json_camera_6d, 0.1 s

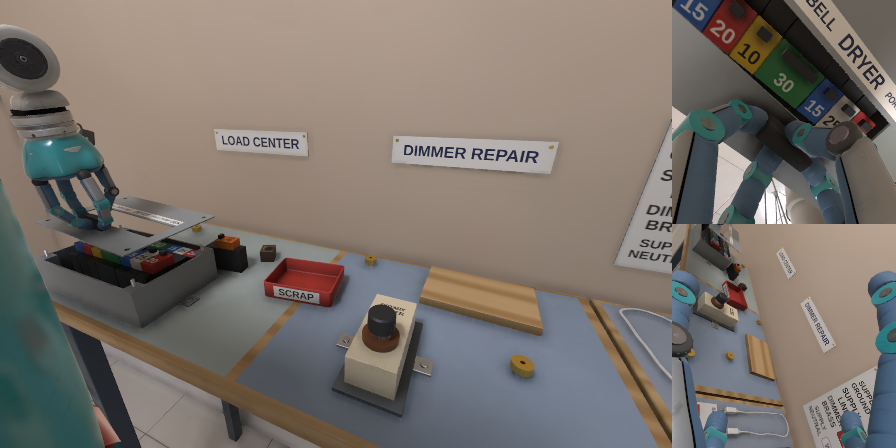R 400 5 -52, -64 -22 73, 76 -28 58, 126, tips 0 -73 123, 72 0 123, 0 72 123, -72 0 123. L -371 -6 449, 5 88 47, 46 -44 77, 5, tips 0 10 123, 23 0 123, 0 -8 122, -23 0 122. Base. Head 48 22. Camera 1151, 0 -93 -37
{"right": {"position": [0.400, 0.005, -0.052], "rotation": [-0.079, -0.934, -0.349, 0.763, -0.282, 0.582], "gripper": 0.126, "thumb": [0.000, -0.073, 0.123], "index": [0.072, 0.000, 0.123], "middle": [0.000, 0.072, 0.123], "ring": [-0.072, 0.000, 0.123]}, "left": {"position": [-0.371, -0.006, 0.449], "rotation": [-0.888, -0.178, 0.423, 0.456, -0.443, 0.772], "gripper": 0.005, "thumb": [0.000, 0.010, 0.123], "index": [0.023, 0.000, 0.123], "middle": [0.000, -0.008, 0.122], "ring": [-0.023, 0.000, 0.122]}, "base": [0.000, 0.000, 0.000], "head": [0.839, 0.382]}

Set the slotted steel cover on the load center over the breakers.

{"right": {"position": [0.401, 0.005, -0.053], "rotation": [-0.080, -0.934, -0.349, 0.763, -0.283, 0.581], "gripper": 0.126, "thumb": [0.000, -0.073, 0.123], "index": [0.072, 0.000, 0.123], "middle": [0.000, 0.072, 0.123], "ring": [-0.072, 0.000, 0.123]}, "left": {"position": [-0.383, 0.004, 0.452], "rotation": [-0.912, -0.156, 0.378, 0.406, -0.453, 0.793], "gripper": 0.000, "thumb": [0.000, -0.021, 0.096], "index": [-0.020, 0.002, 0.087], "middle": [0.001, 0.028, 0.086], "ring": [0.019, 0.002, 0.088]}, "base": [0.000, 0.000, 0.001], "head": [0.839, 0.382]}
